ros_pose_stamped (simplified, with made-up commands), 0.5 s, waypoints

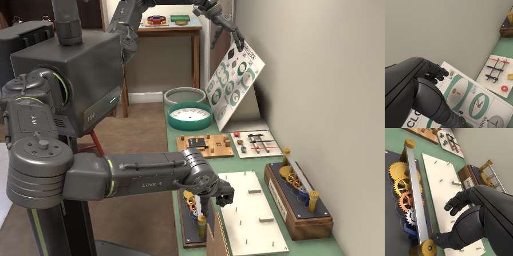R 496 -140 78, 0 0 -100, 33 94 0, 41, tips 17 17 104, 20 71 106, 6 70 106, -8 33 55, -18 33 50. L 379 425 312, 0 0 -100, -100 0 0, 81, tips 13 10 103, 18 -89 104, 3 -90 105, -11 -90 102, -24 -88 86. Base. Camera 674 -825 694, -28 83 -48, 95 32 0
right_pose: {position: {x: 0.4957, y: -0.1404, z: 0.0784}, orientation: {x: 0.170, y: 0.985, z: -0.001, w: 0.000}}
right_gripper: {position: 0.0411}
right_thumb: {thumb_x: 0.0171, thumb_y: 0.0169, thumb_z: 0.1045}
right_index: {index_x: 0.0198, index_y: 0.0710, index_z: 0.1057}
right_middle: {middle_x: 0.0055, middle_y: 0.0702, middle_z: 0.1056}
right_ring: {ring_x: -0.0083, ring_y: 0.0334, ring_z: 0.0551}
right_little: {little_x: -0.0183, little_y: 0.0330, little_z: 0.0498}
left_pose: {position: {x: 0.3793, y: 0.4254, z: 0.3125}, orientation: {x: 0.707, y: -0.707, z: 0.001, w: 0.002}}
left_gripper: {position: 0.0806}
left_thumb: {thumb_x: 0.0126, thumb_y: 0.0104, thumb_z: 0.1033}
left_index: {index_x: 0.0177, index_y: -0.0891, index_z: 0.1043}
left_middle: {middle_x: 0.0033, middle_y: -0.0895, middle_z: 0.1052}
left_ring: {ring_x: -0.0106, ring_y: -0.0901, ring_z: 0.1021}
left_little: {little_x: -0.0237, little_y: -0.0879, little_z: 0.0857}
base: {forward: 0.0000, left: 0.0000, turn_left: 0.000}

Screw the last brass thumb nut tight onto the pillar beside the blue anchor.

right_pose: {position: {x: 0.4957, y: -0.1394, z: 0.0779}, orientation: {x: 0.169, y: 0.986, z: -0.002, w: 0.000}}
right_gripper: {position: 0.0637}
right_thumb: {thumb_x: 0.0044, thumb_y: -0.0059, thumb_z: 0.1025}
right_index: {index_x: 0.0198, index_y: 0.0712, index_z: 0.1057}
right_middle: {middle_x: 0.0055, middle_y: 0.0703, middle_z: 0.1056}
right_ring: {ring_x: -0.0083, ring_y: 0.0334, ring_z: 0.0552}
right_little: {little_x: -0.0181, little_y: 0.0330, little_z: 0.0499}
left_pose: {position: {x: 0.3795, y: 0.4243, z: 0.3130}, orientation: {x: 0.707, y: -0.707, z: 0.000, w: 0.002}}
base: {forward: -0.0001, left: 0.0000, turn_left: 0.000}
